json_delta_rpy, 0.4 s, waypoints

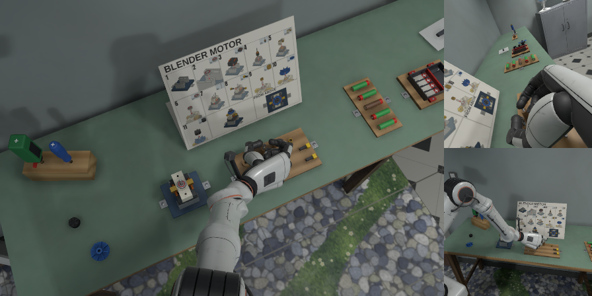R 745 -306 885, 82 -7 -57, -8 -100 1, 4, tips 25 48 154, 25 86 156, 8 61 105, -14 57 94, -30 56 84. Base. Camera 302 -98 1928, 39 -7 -92, -17 -99 0

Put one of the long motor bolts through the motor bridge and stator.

{"arm": {"position": {"x": 0.0, "y": -0.1, "z": -31.5}, "rotation": {"roll": 0.5, "pitch": -0.1, "yaw": 0.0}, "thumb": {"thumb_x": -0.1, "thumb_y": 0.2, "thumb_z": -0.3}, "index": {"index_x": -0.2, "index_y": -0.1, "index_z": -0.1}, "middle": {"middle_x": -0.2, "middle_y": 0.1, "middle_z": 0.2}, "ring": {"ring_x": 0.1, "ring_y": 0.2, "ring_z": -0.2}, "little": {"little_x": 0.4, "little_y": 0.0, "little_z": 0.0}}, "base": {"forward": 0.0, "left": -0.2, "turn_left": 0.0}}
